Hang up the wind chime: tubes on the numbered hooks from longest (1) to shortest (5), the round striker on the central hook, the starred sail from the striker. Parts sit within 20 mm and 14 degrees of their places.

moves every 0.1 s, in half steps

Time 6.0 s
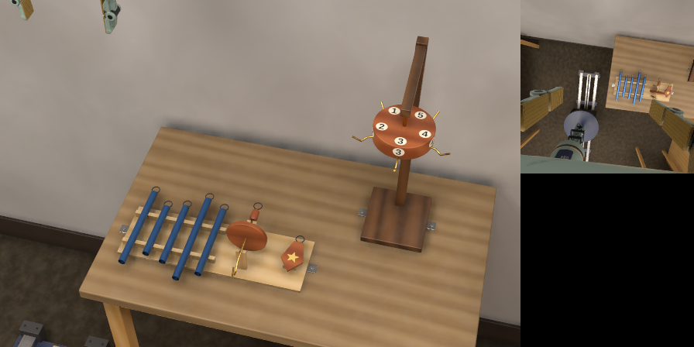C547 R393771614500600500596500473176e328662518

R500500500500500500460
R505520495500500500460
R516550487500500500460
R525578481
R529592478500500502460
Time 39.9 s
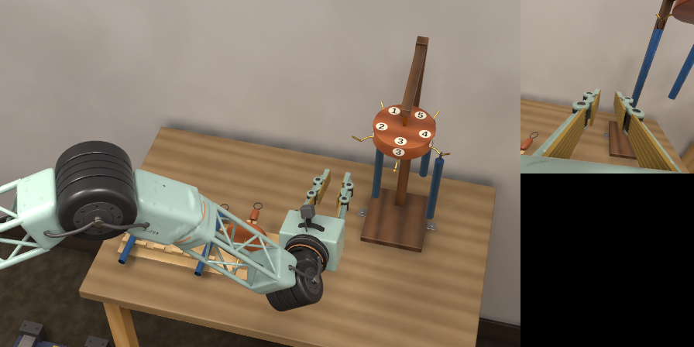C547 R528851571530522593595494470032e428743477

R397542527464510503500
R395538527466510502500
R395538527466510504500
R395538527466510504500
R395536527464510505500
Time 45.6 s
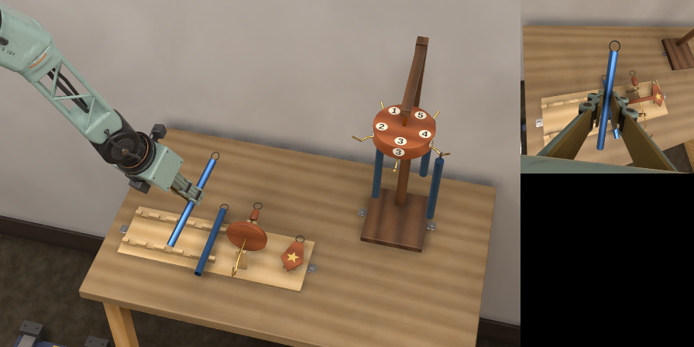C547 R451873583540586531580484442016e375695524

R581454477524522473500
R582456479523522471500
R579456477521522472500
R578456480521524472500
R578456480521524472500
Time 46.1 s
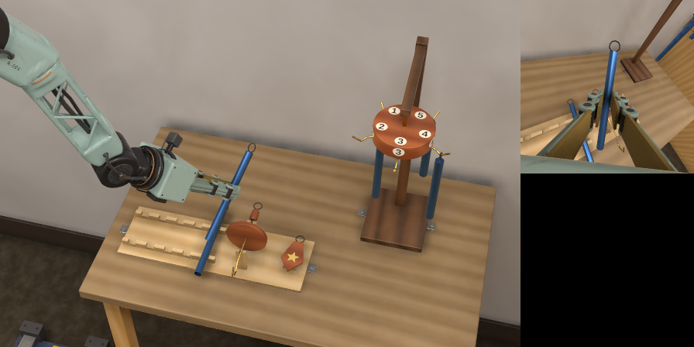C547 R472861577564568537563481425016e380695518

R576456480519524470500
R576456480519524470500
R574456480519526470500
R576456480521526470500
R574456480521526470500
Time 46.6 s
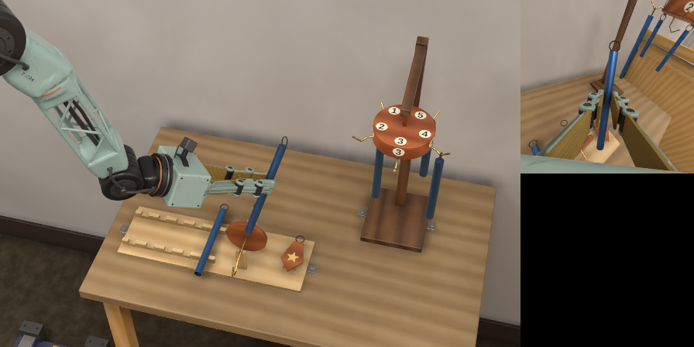C547 R492849570584545530542483411016e385701520

R572456481519524470500
R572458481519524470500
R572456481521524470500
R574458480521524470500
R576458480519524468500
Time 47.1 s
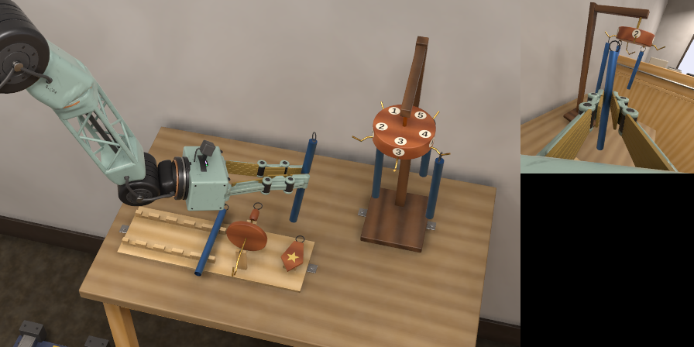C547 R509838564596521519521490403016e392712523

R574462482517522470500
R569470487516518475500
R560480495511512484500
R547492503506506491500
R528498507
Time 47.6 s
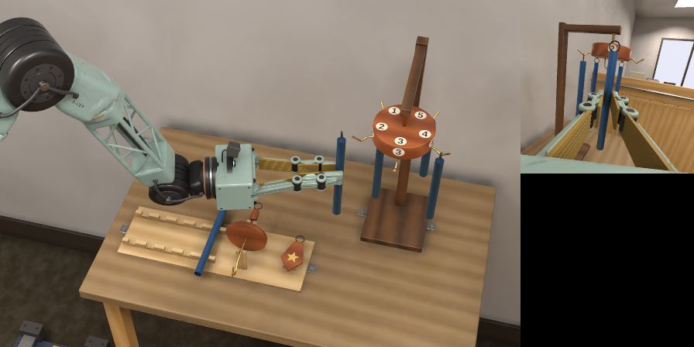C547 R528830559600501504504500400016e398725526

hold
hold
hold
hold
R500500502
R500500502
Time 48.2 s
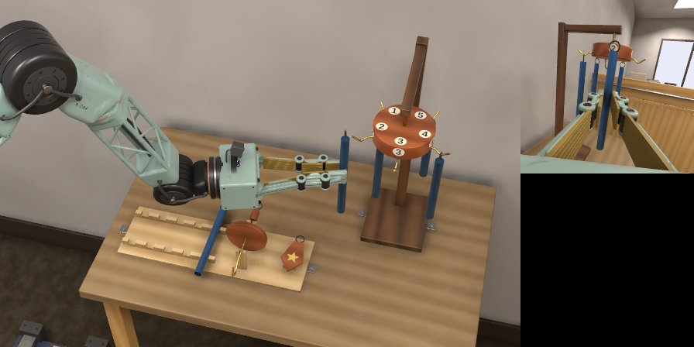C547 R529830560600500504504500400016e399725526

R500500502
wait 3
R511504502
R520508500
R525512502
R520514500
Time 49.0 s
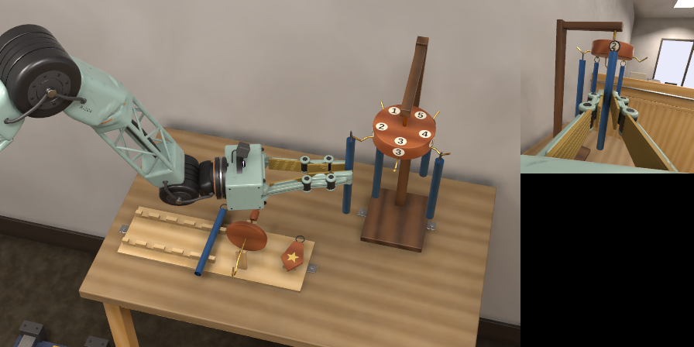C547 R532831560600500504504500400016e400728526

R518516501
R518520501
R514518501
R513516502
R506510501
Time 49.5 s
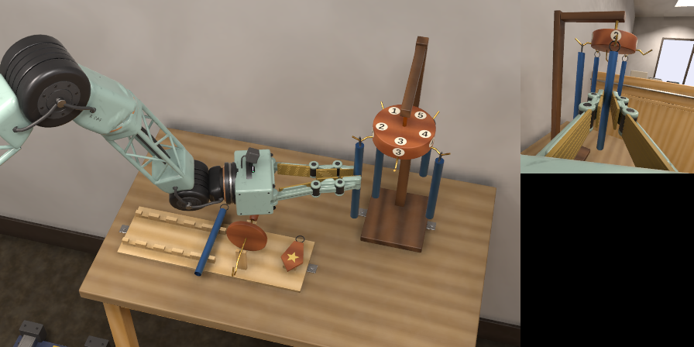C547 R537836561600500504504500400016e403733526

R502506500
hold
hold
R500500500498500500516
hold
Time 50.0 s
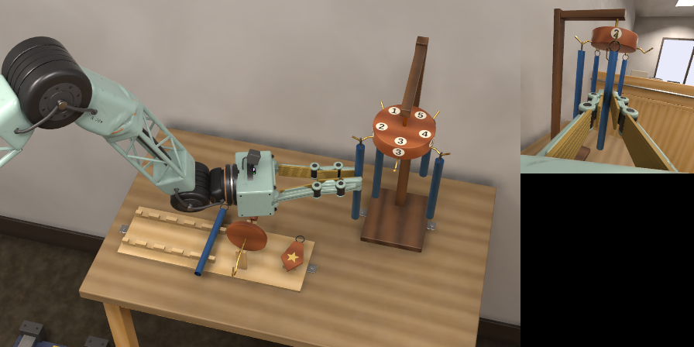C547 R537836560600500504504500400016e404734525

hold
hold
hold
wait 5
R500500498
hold
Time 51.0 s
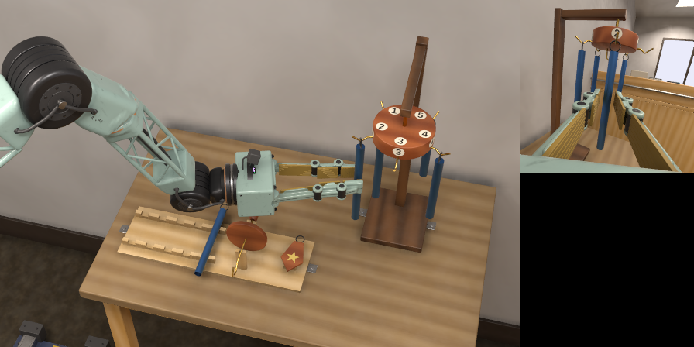C547 R537837560600500504504499400032e404734525

hold
hold
R475500498
R451502499
R431506502497494507500
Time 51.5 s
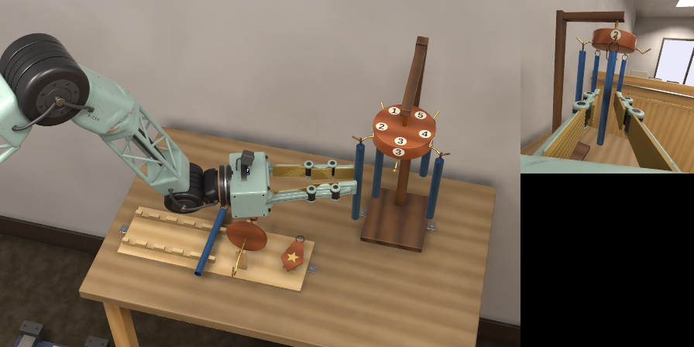C547 R532836560600500505505499400032e402732526

R430518505490488514500
R434522506485482519500
R441532513482478524500
R450536515482474526500
R452536515480472526500
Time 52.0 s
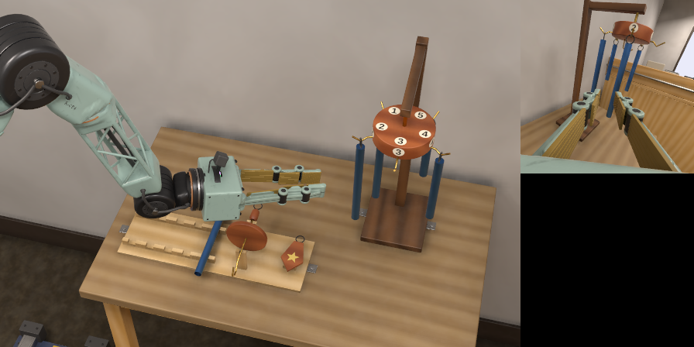C547 R516843563597517520521490403032e397719522

R454536515481472528500
R452534515481472528500
R450534515479472528500
R452536513479472528500
R450536513479472528500
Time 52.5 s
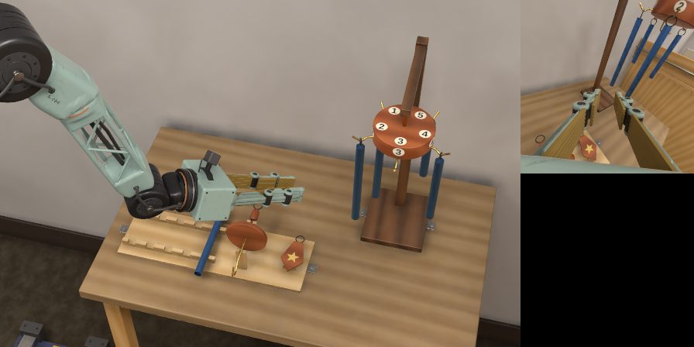C547 R503852567584542535546481413032e394708515

R450534513479472528500
R448536516479472528500
R446536514476472527500
R444536514474474527500
R442536517473476527500
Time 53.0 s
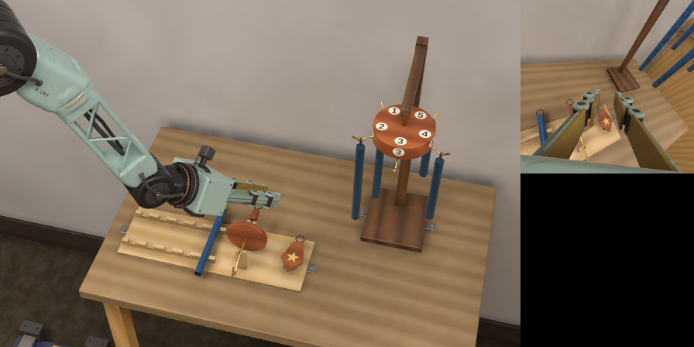C547 R489861571564565541568478430032e390700510

R442536517472478525500
R440536517470480524500
R439534519467482522500
R439536521467484522500
R437538522465486521500
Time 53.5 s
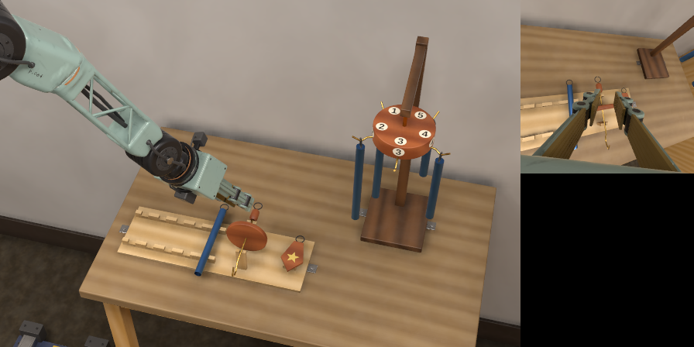C547 R474871576542586530583477449032e385699516

R437540522465486521500
R435546522464486517500
R439548519464488515500
R446554516464488513500
R454558513467490510500
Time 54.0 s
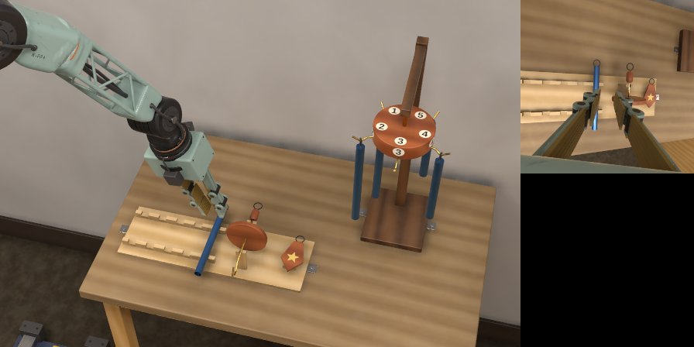C547 R459882581526596505591477467032e381707531

R469562508475492507500
R485558505484494503500
R494536501492496501500
hold
R500498500
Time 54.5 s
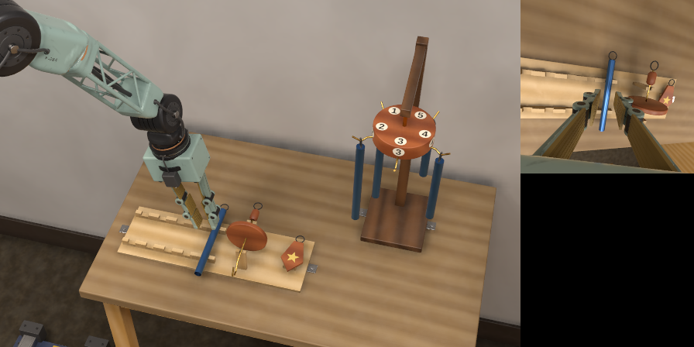C547 R454894583523597493594476474032e382717540

hold
hold
hold
R506522499
R509546496
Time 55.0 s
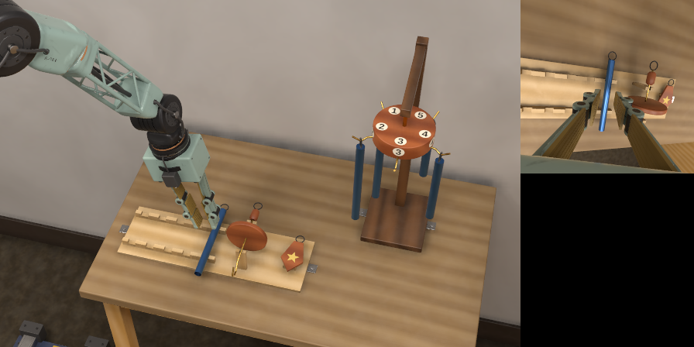C547 R455895582523597494594476474032e383718540

R511556496
R510544498
R510530500
R508526499
hold
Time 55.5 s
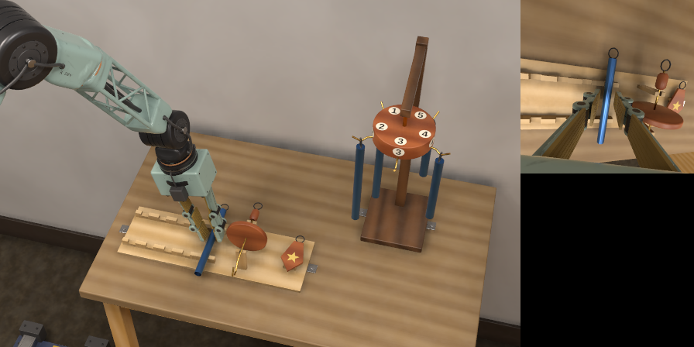C547 R457906582523597493594476474032e387727542

R500504500
hold
R498502500500500500468
hold
R500500500
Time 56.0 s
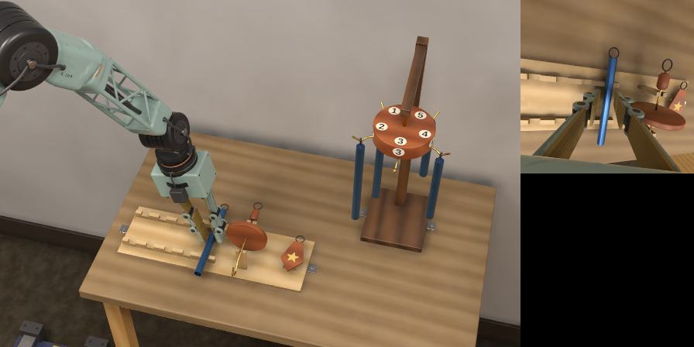C547 R457906582523597494594476474032e387727542

hold
hold
hold
hold
hold
R500476500
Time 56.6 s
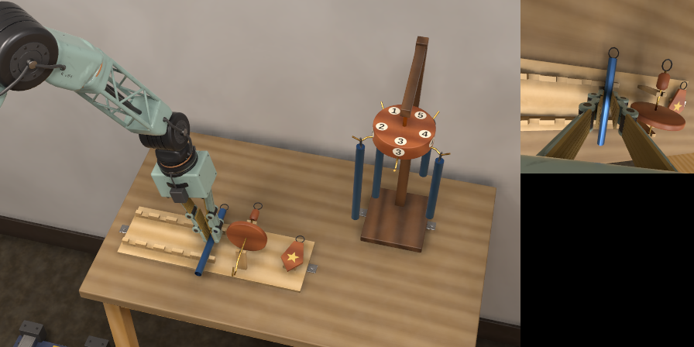C547 R457906582523597494594476474016e387727542

R500448500502500498500
R496420499506502497500
R497410494513502495500
R513408483523502492500
R535410471532502488500
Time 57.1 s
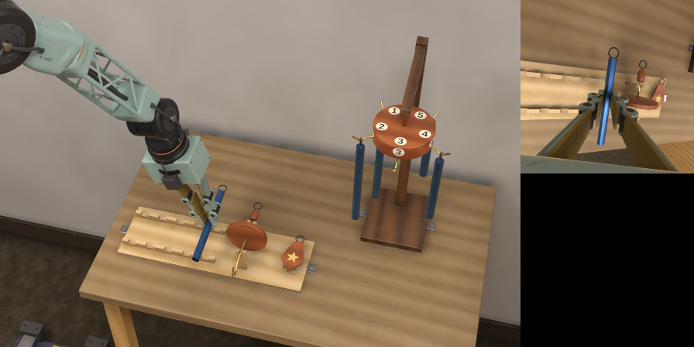C547 R458887580528596502592473471016e382710534

R558422461536504487500
R571432456538504487500
R579442453538502485500
R582448450540502485500
R586450450540504485500
